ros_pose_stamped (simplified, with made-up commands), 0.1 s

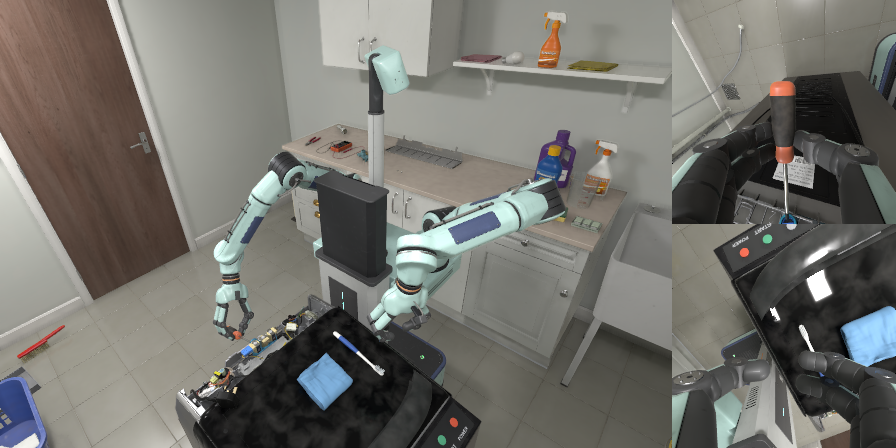R -387 -348 1091, 0 16 -99, -87 49 8, 31, tips 0 -28 159, 15 26 160, -15 25 160. L -587 190 863, -35 -33 -88, 94 -11 -33, 20, tips 0 22 176, 15 -21 178, -15 -20 178. Camera -961 -733 1869, 59 60 -54, 69 -73 -6
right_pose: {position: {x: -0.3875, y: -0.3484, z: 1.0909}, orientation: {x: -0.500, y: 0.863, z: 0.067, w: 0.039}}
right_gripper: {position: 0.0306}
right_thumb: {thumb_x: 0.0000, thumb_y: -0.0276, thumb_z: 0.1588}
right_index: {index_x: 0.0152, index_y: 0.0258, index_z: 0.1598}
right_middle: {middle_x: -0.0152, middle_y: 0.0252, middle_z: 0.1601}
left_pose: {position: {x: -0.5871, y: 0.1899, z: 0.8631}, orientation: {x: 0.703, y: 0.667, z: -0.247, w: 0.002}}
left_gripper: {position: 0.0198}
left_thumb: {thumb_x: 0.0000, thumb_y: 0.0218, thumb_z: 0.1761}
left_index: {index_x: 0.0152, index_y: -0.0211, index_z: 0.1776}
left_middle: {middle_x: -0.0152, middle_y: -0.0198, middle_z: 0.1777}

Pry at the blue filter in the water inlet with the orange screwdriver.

right_gripper: {position: 0.0301}
right_thumb: {thumb_x: 0.0000, thumb_y: -0.0273, thumb_z: 0.1586}
right_index: {index_x: 0.0152, index_y: 0.0259, index_z: 0.1597}
right_middle: {middle_x: -0.0152, middle_y: 0.0251, middle_z: 0.1602}
left_pose: {position: {x: -0.5866, y: 0.1906, z: 0.8659}, orientation: {x: 0.703, y: 0.667, z: -0.247, w: 0.002}}
left_gripper: {position: 0.0051}
left_thumb: {thumb_x: 0.0000, thumb_y: 0.0029, thumb_z: 0.1682}
left_index: {index_x: 0.0152, index_y: -0.0042, index_z: 0.1716}
left_middle: {middle_x: -0.0152, middle_y: -0.0067, middle_z: 0.1733}
